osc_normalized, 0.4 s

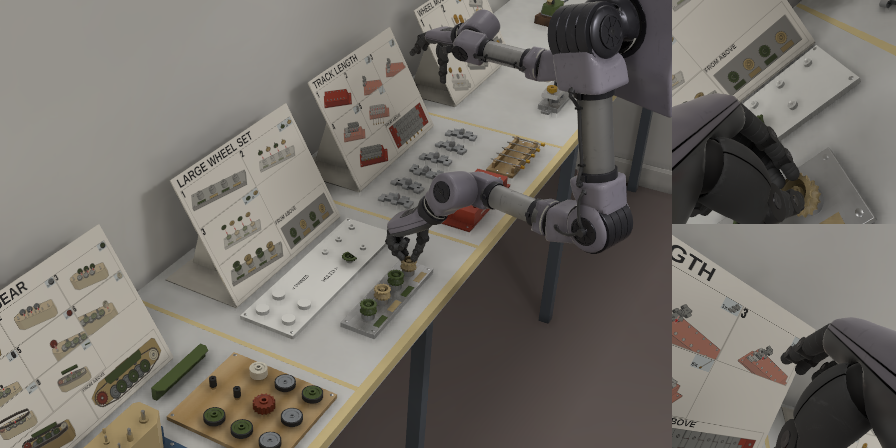R 760 -148 238, 34 -5 -94, 94 -6 34, 96, tips 15 -12 123, 26 105 124, 5 106 125, -16 106 122, -40 102 103. L 350 304 61, -3 -1 -100, -94 -33 3, 9, tips 15 -34 125, 21 -57 125, 5 -58 125, -11 -40 66, -27 -37 60. Base. Camera -899 1566 1274, 64 -54 -54, -64 -77 1

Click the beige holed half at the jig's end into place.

[0.000, 0.000, 0.000, 0.000, 0.000, 0.000, -1.00, 0.000, 0.000, 0.000, 0.000, 0.000, 0.000, 0.000, 0.000, 0.000, 0.000, 0.000, 0.000, 0.000, 0.000, 0.000, -0.001, -0.005, 0.080, 0.016, -0.051, -0.001, 0.06, 0.000, 0.101, 0.000, 0.008, -0.070, -0.006, 0.000, -0.084, -0.008, 0.000, 0.000, 0.000, 0.000, 0.000, 0.000, 0.000, 0.000, 0.000]
